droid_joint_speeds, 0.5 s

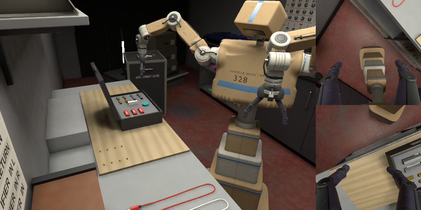R joints 33 138 -90 80 -48 46 32, -61 -724 176, 2 -1 -100, 94 33 2, 92, tips 0 -55 146, 0 54 147. L joints 132 -7 -119 76 -67 48 -99, 405 59 228, 0 0 -100, 0 -100 0, 126, tips 0 75 146, 0 -74 147. Torso joints 510. Base. Camera 1303 -28 686, -82 -35 -45, -39 92 -1

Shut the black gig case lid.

[-0.28, 0.02, 0.71, 0.06, -0.04, -0.04, 0.22, 0.24, 0.000, 0.000, 0.000, 0.000, 0.000, 0.000, 0.00, 0.00, 0.01, 0.01, 0.00, 0.00, 0.00, 0.00, 0.000, 0.000, 0.000, 0.000, 0.000, 0.000, 0.000, 0.000, 0.000, 0.000]
